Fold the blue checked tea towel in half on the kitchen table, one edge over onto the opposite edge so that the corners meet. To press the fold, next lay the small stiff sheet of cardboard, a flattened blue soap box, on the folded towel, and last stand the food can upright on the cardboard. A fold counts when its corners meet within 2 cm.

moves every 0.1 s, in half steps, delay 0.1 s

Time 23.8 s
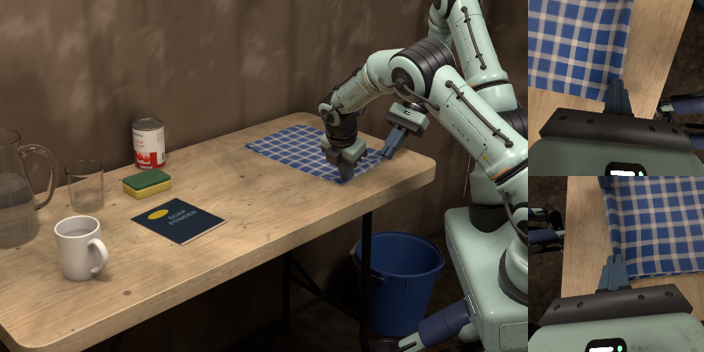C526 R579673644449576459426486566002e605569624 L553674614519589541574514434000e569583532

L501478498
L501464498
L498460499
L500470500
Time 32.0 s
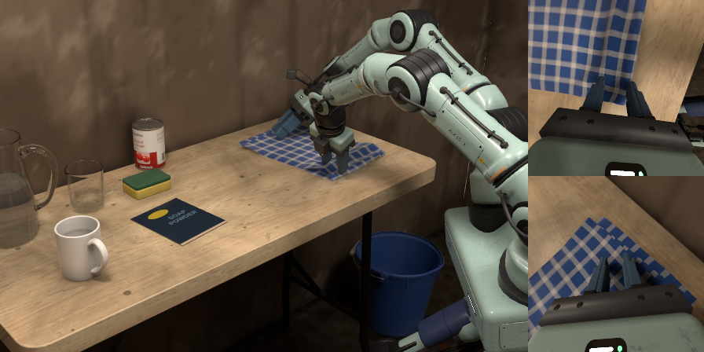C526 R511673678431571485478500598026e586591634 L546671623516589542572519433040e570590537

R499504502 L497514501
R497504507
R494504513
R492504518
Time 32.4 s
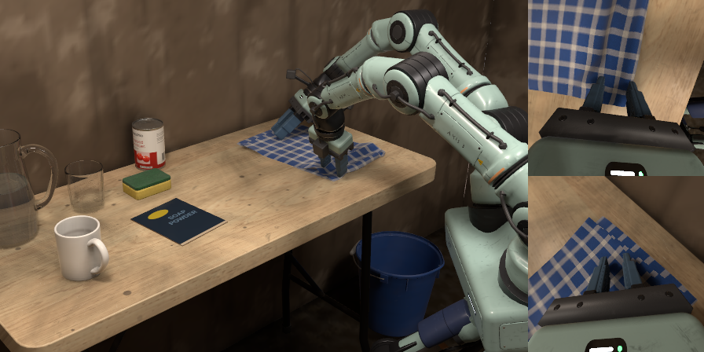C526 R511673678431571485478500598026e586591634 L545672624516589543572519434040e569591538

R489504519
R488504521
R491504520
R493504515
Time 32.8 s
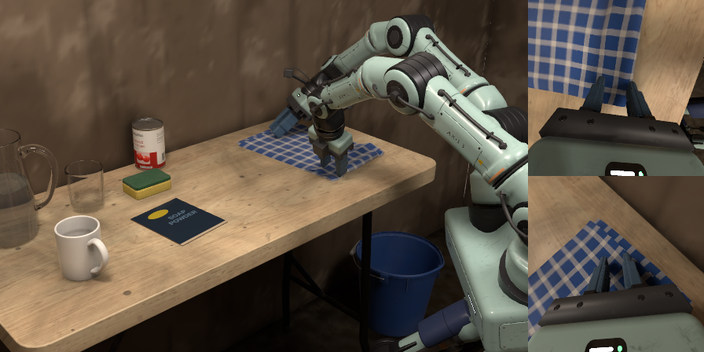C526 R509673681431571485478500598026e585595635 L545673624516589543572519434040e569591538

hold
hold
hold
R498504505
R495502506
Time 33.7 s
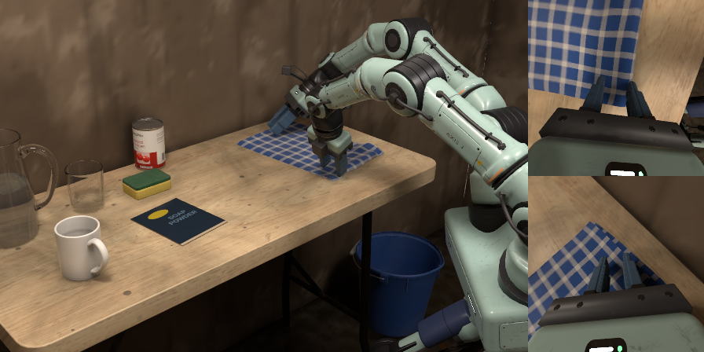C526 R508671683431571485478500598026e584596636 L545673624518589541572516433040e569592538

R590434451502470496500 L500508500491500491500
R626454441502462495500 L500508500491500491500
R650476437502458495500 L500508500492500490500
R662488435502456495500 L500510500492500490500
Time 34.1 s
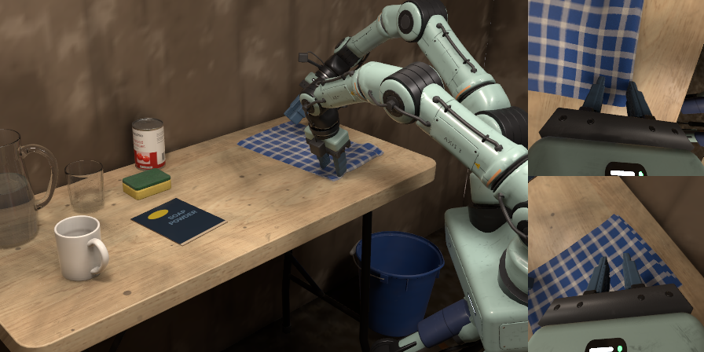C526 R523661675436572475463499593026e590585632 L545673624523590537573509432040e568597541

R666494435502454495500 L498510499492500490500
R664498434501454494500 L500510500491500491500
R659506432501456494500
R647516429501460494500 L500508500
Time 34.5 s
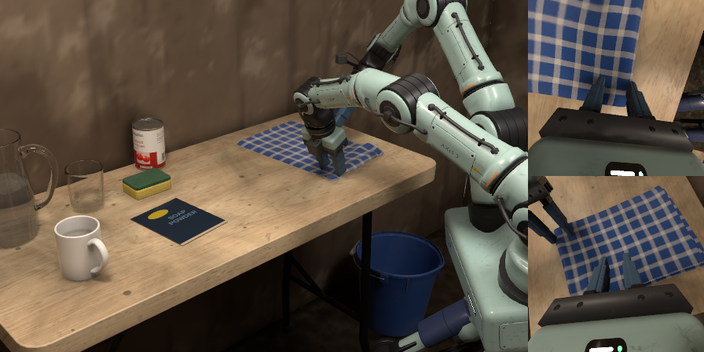C526 R550660665446575462441499581026e599575628 L545673624528590532573502432040e568602543

R617524432501468494500
R585528444502476496500
R549522465
hold
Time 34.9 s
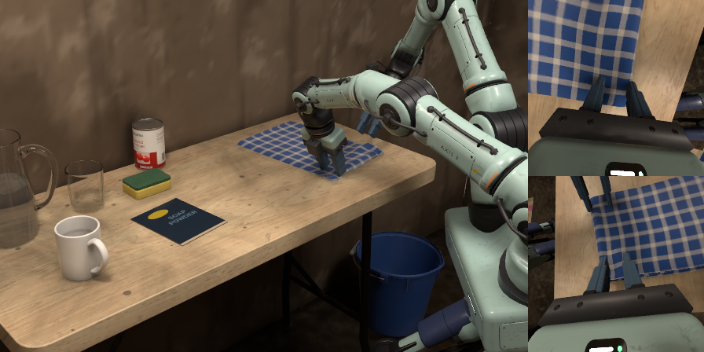C526 R569663654455577454428499569026e603570625 L545673624528591531573501432040e568604544

R507504494
hold
hold
hold
R493516501497500497514
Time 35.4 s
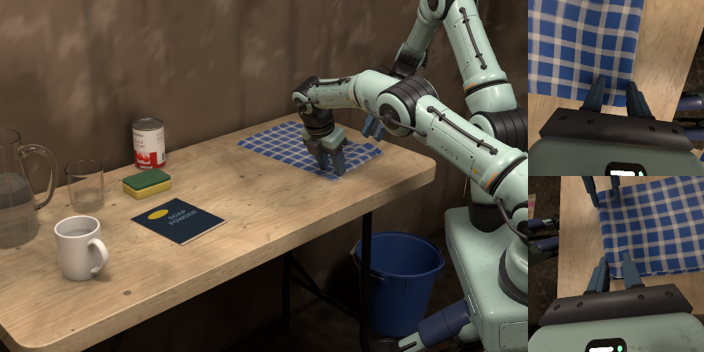C526 R570664653456577453427500568026e603570624 L545673624528591531573501432040e568604544

R488532501494500493500
R487544500
R491542500495500496500 L500506500498500499500
R496536500 L500508500495500496500
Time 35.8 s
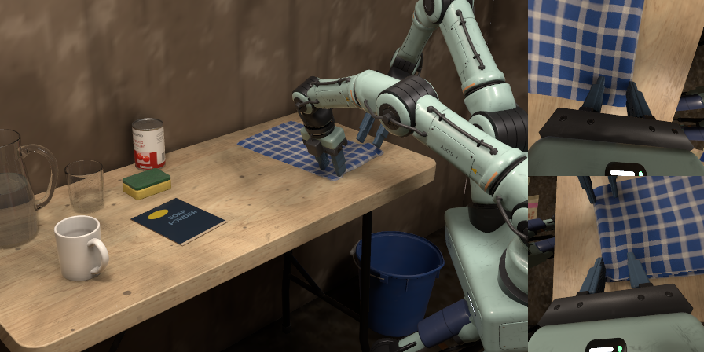C526 R569669653458577451427504568040e602572627 L545673624528591531573501432040e568604544

R497528501 L500508500493500492500
hold
L500508500
R500508500
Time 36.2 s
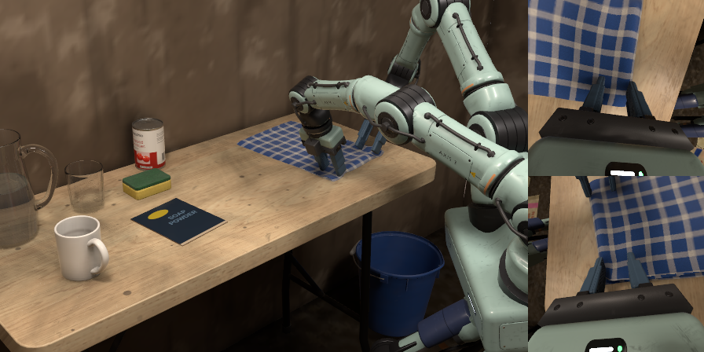C526 R568673653459576451427504568040e601575629 L545673624532590529573496432040e568609546

hold
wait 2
R500508500499500497460 L500508500498500499460
R503506497 L503508497
R505506494 L505508494496500498500
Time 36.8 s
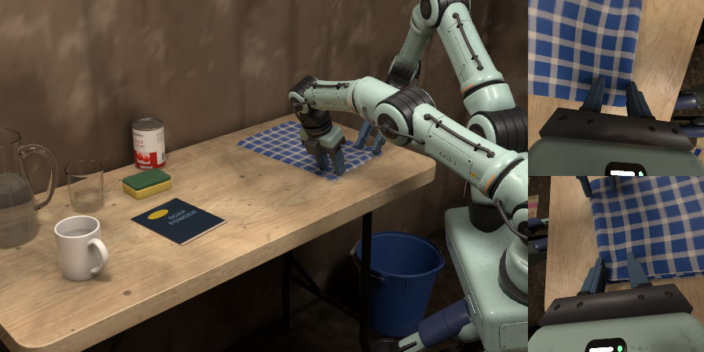C526 R568673653458576451427504568026e601575629 L545674624532590529573496432040e568609546

R510506492500500500500 L506508492495500498500
R510506492 L509510491
L508510493
L507510494496500498500
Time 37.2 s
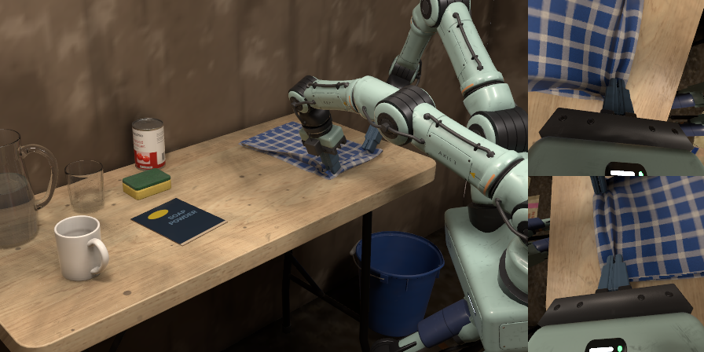C526 R569673652458576451427504568002e601575629 L546673623533590528573494432002e568609546

hold
L503510497
hold
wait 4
R513506491 L511510490
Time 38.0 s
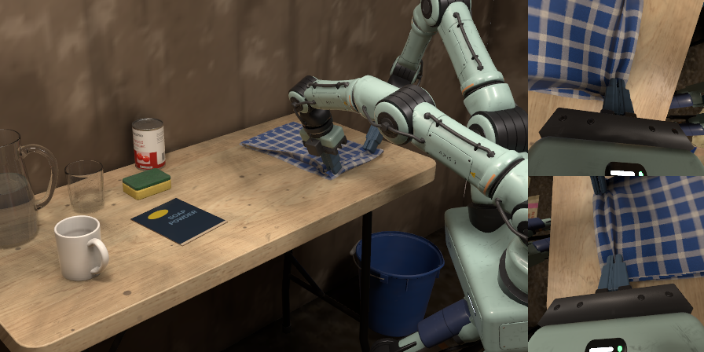C526 R569673652458576451427504568002e601575629 L546673623533590527573493432002e568609546

R522506481503500499500 L522510481501502503500
R532506473502500501500 L530508472
R534506469502500501500 L535508467502502505500
R536506468502500501500 L536508466502500505500
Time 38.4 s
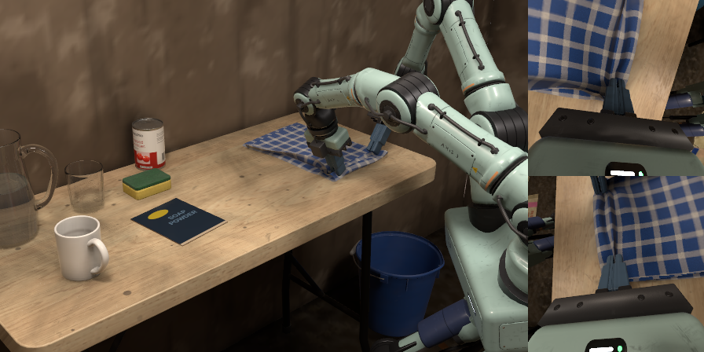C526 R573673648457576451427502568002e603572627 L550673620532590529573496432002e568599542

R536506470502500501500 L536508466502500505500
R536504470504500502500 L536508466502500505500
R532504473 L532508468502500505500
R523506480 L523508478
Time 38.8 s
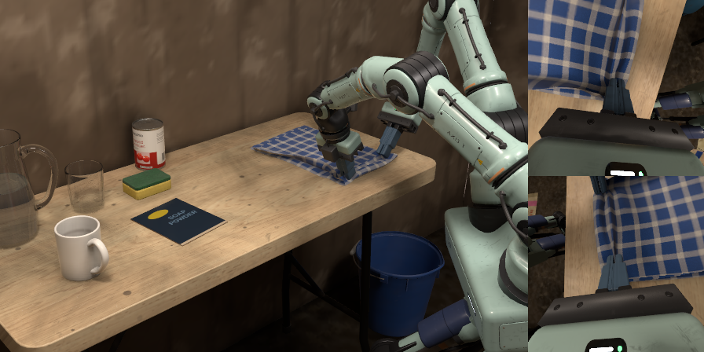C526 R578673644456576453427500568002e604570625 L554673615530590531573499432002e569591538

hold
hold
hold
R503502497500500500522 L504504495498502499522
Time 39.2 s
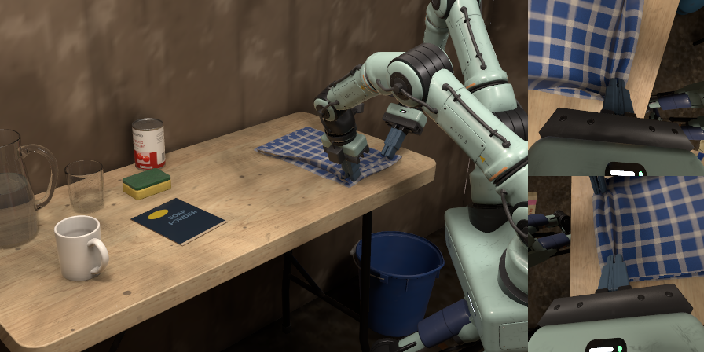C526 R580673642456576453427500568002e605569624 L556673614528590532574501432002e570587535

R503498497 L502500495
R504484500 L500484496
R505468502 L497466497
R505452504 L496440498
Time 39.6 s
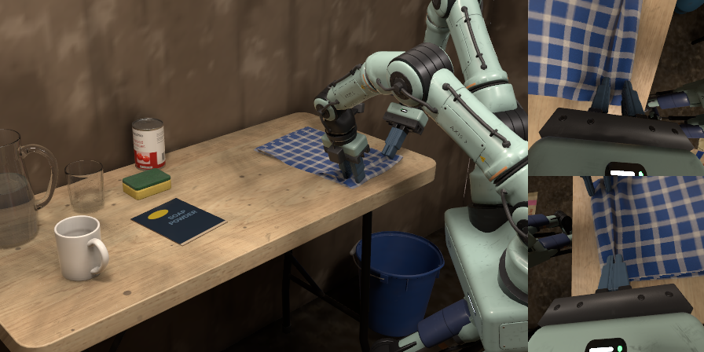C526 R580671642456576453427500568024e605568623 L556672613529591531573500432024e570586535

R498444508 L498428499
R469448523498504499500 L501442498
R433456542497508501500 L501468498
R391472551495512502500
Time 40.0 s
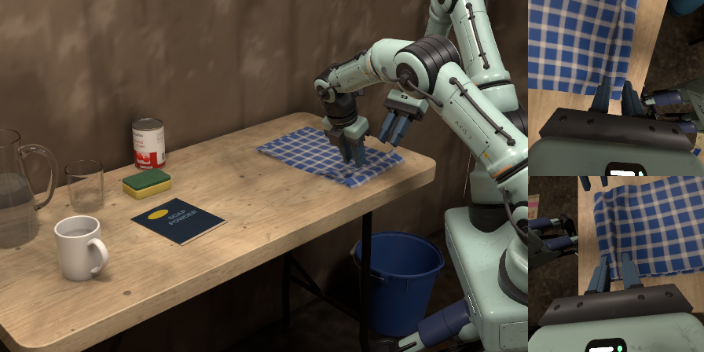C526 R577662646455576454428500570024e606565619 L556662613529591531573500432024e572582533

R360486550494514504500
R346496544494516504500
R338502542496518505500
R338506542496518505500e460548534
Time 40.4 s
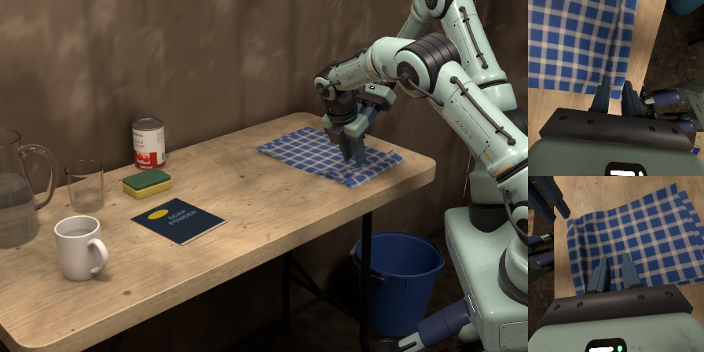C526 R553660654450574455434502575024e600571624 L556662613529591531573500432024e572582533

R339508545496518505500e457558537
R348514554496518505500
R361518559496516505500
R389522559498514504500
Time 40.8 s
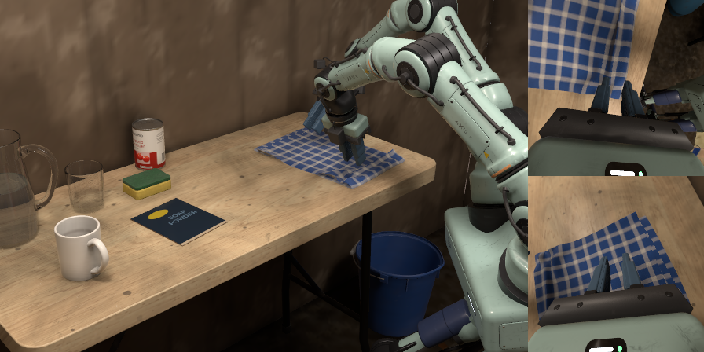C526 R530662661445572457441502580024e594578629 L556662613529591531573500432024e572582533

R419520551498510504500
R454516534
hold
hold
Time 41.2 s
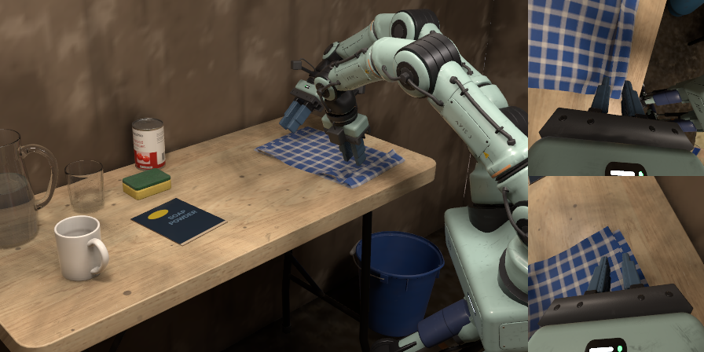C526 R517665668442571459445503583024e587591635 L556662613529591531573500432024e572582533

R499500502502502501500
hold
hold
hold
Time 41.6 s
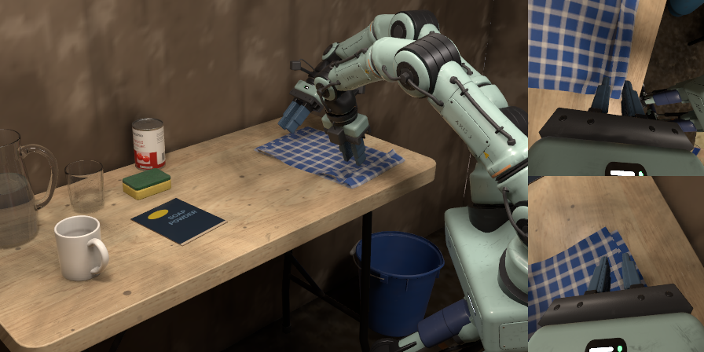C526 R516665669442571460445502584024e587591635 L556662613529591531573500432024e572582533

R499514502500500500536
R499528502
R500538500
R500536500
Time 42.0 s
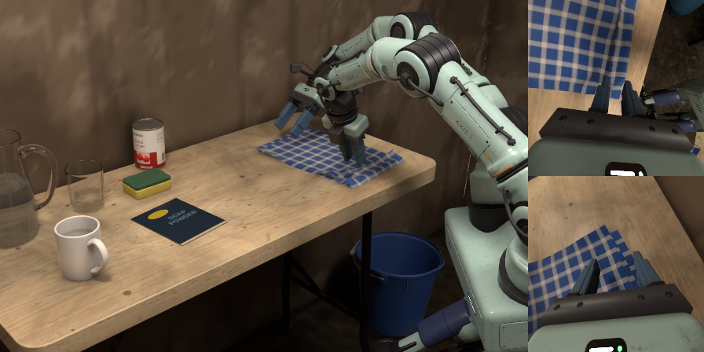C526 R516668669442571460445502584060e587592635 L556662613529591531573500432024e572582533

R500532500
R500526500
R500518500
hold
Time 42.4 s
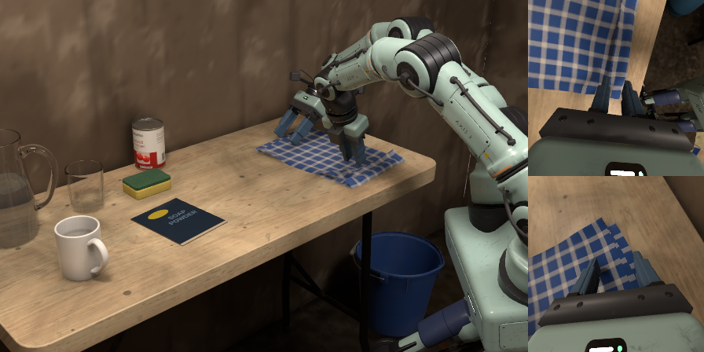C526 R516673669442571460445502584060e586595636 L556662613529591531573500432024e572582533

hold
hold
R498504504499500497490
R496504509499500497490
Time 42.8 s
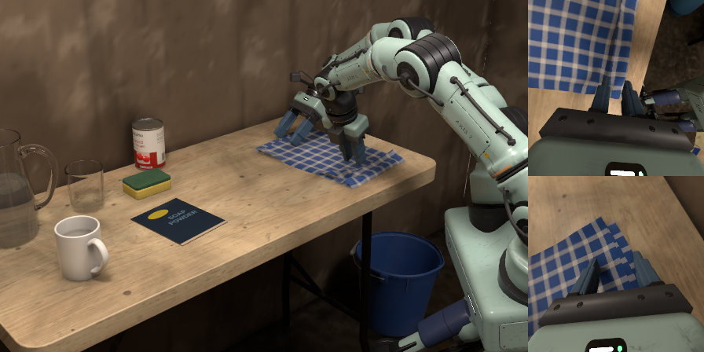C526 R516673669441570460445502584059e586596637 L556662613529591531573500432024e572582533

R492504512500500500490
R492504512500500500490
R494504508500500500490
hold
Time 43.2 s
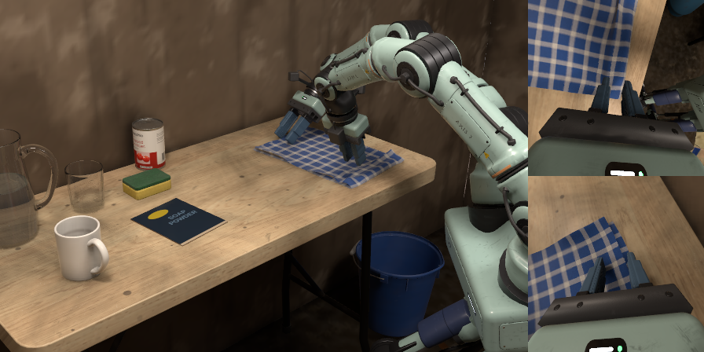C526 R515673670441570460445502584040e585598637 L556662613529591531573500432024e572582533

hold
R500504500501500498497
hold
hold
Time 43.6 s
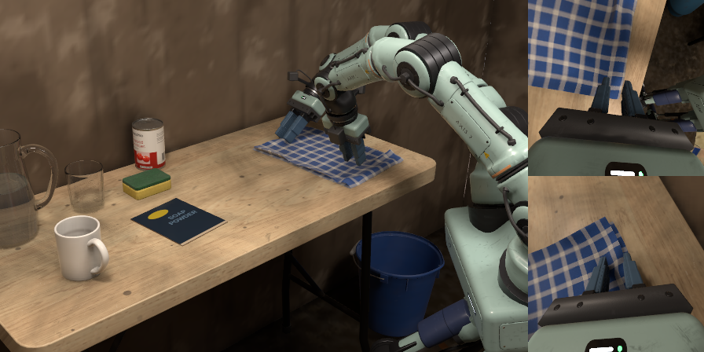C526 R515673671442571460445502584028e585599637 L556662613529591531573500432024e572582533

hold
hold
R500504500500500500490
R500504500500500500490
R502506501500500500491
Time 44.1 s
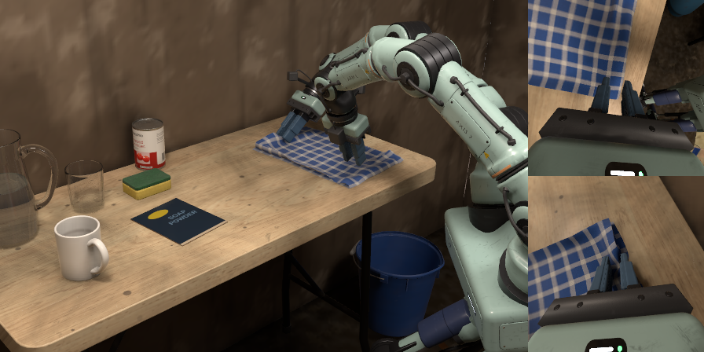C526 R515673671442571460445502584019e585598637 L556662613529591531573500432024e572582533

R502506501500500500491
R502506501500500500493
R500506500501500498495
hold
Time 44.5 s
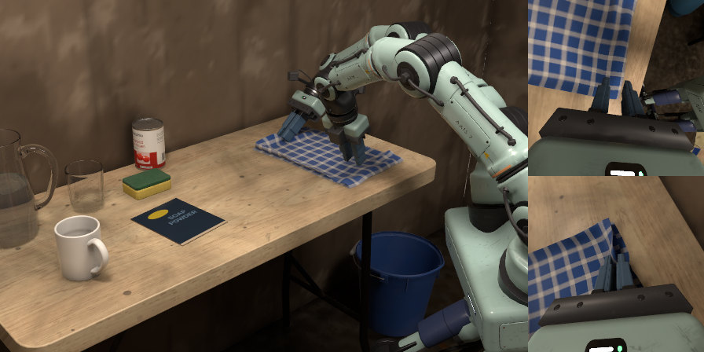C526 R515673671441570460445502584009e585598638 L556662613529591531573500432024e572582533

hold
hold
hold
hold
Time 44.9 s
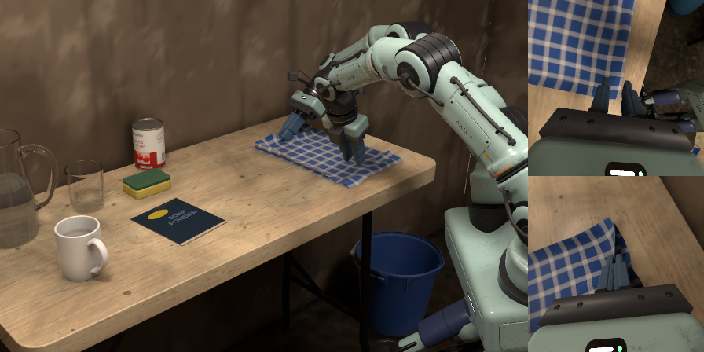C526 R515673671442571460445502584004e585598637 L556662613529591531573500432024e572582533

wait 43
R499494502
R496482505
R491476509
R488478512
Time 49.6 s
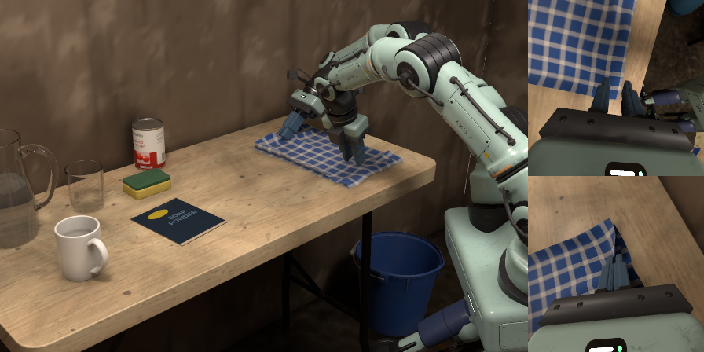C526 R515672671442571460445502584004e585598637 L556662613529591531573500432024e572582533

R485494513
R485510513
R490514508
R496510505
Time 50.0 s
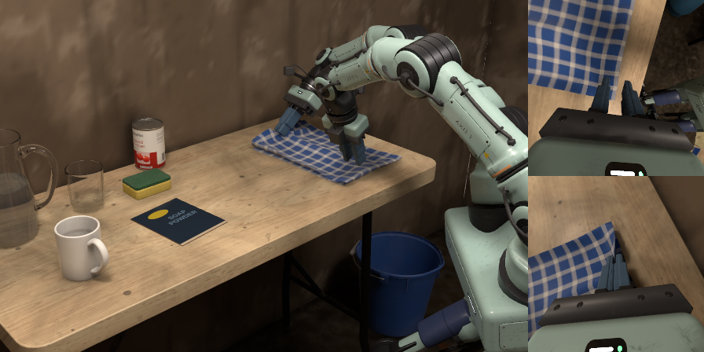C526 R512671673442571460445502584004e584600638 L556662613529591531573500432024e572582533

hold
hold
hold
R500498500500500500524 L500500500500500500504
R499494502
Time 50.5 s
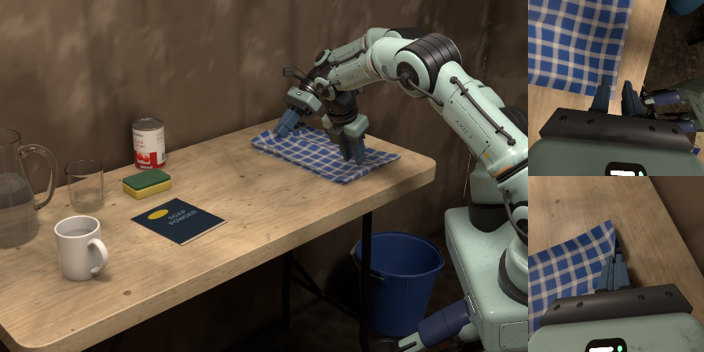C526 R512671674442571460445502584004e583602638 L556662613529591531573500432024e572582533

R496486505
R492476507
R496456509
R505440504
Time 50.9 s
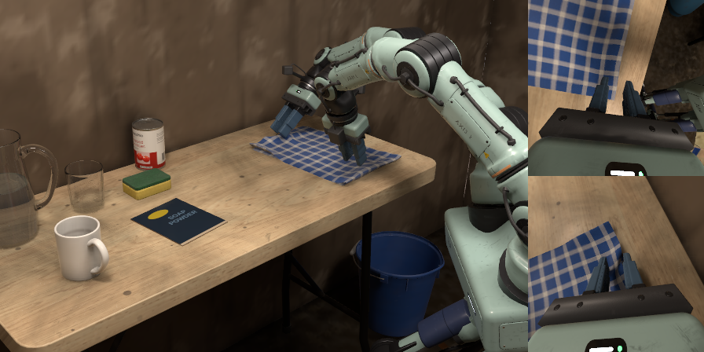C526 R512669674442571460445502584028e583602638 L556662613529591531573500432028e572582533

R532434484502498501500
R563444458504494502500
R600462440507490503500
R627478435510488502500
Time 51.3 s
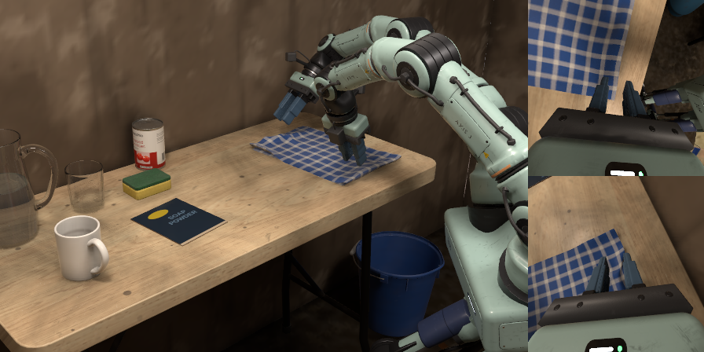C526 R517659671442571460444501583028e589588634 L556662613529591531573500432028e572582533

R642494435510486502500
R649502438511486501500
R651506439509484500500
R652506442511484501500
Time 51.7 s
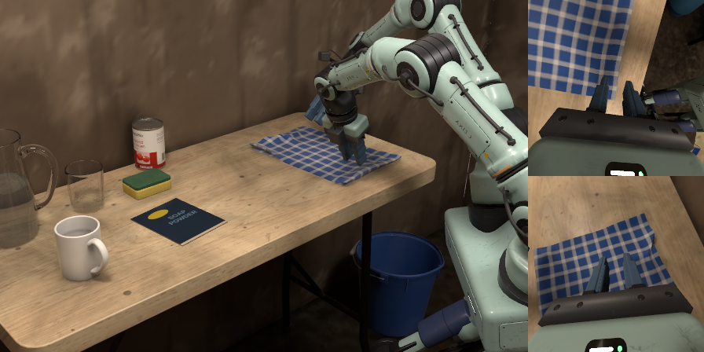C526 R537657662444572460439496579028e597575627 L556662613529591531573500432028e572582533

R652508442510484502500 L500504500503500503500
R650510441510484502500 L502508501507500508500
R643516438508486502500 L502510501510500511500
R629522434508486502500 L502510501512500512500
